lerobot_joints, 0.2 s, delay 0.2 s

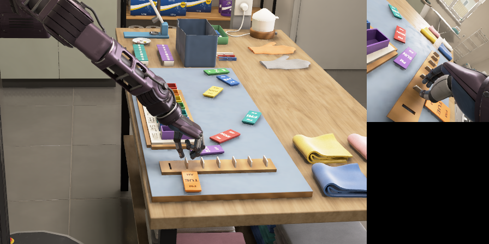R joints 103 72 -145 94 47 -17 60, 471 -403 65, 0 0 -100, 100 -1 0, 14, tips 13 26 105, 20 53 105, 6 52 105, -9 34 55, -18 33 50. Torso joints 745. Base. Camera 219 -1770 773, 16 90 -41, 99 -15 5
{"j1.pos": 103.5, "j2.pos": 72.2, "j3.pos": -145.2, "j4.pos": 94.4, "j5.pos": 46.8, "j6.pos": -17.0, "j7.pos": 59.5, "grip.pos": 17, "thumb_x.pos": 12.5, "thumb_y.pos": 26.3, "thumb_z.pos": 104.7, "index_x.pos": 20.2, "index_y.pos": 52.6, "index_z.pos": 105.5, "middle_x.pos": 5.7, "middle_y.pos": 52.2, "middle_z.pos": 105.3, "ring_x.pos": -8.7, "ring_y.pos": 33.9, "ring_z.pos": 55.2, "little_x.pos": -18.2, "little_y.pos": 32.8, "little_z.pos": 49.7, "t1.pos": 745.3, "forward.pos": 0.0, "left.pos": 0.0, "turn_left.pos": 0.0}

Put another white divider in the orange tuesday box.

{"j1.pos": 93.8, "j2.pos": 72.3, "j3.pos": -136.2, "j4.pos": 92.1, "j5.pos": 44.5, "j6.pos": -16.9, "j7.pos": 59.9, "grip.pos": 17, "thumb_x.pos": 12.6, "thumb_y.pos": 26.5, "thumb_z.pos": 104.7, "index_x.pos": 20.2, "index_y.pos": 52.7, "index_z.pos": 105.5, "middle_x.pos": 5.7, "middle_y.pos": 52.3, "middle_z.pos": 105.3, "ring_x.pos": -8.7, "ring_y.pos": 34.2, "ring_z.pos": 54.8, "little_x.pos": -18.0, "little_y.pos": 32.8, "little_z.pos": 49.8, "t1.pos": 744.9, "forward.pos": -0.1, "left.pos": 0.0, "turn_left.pos": 0.0}
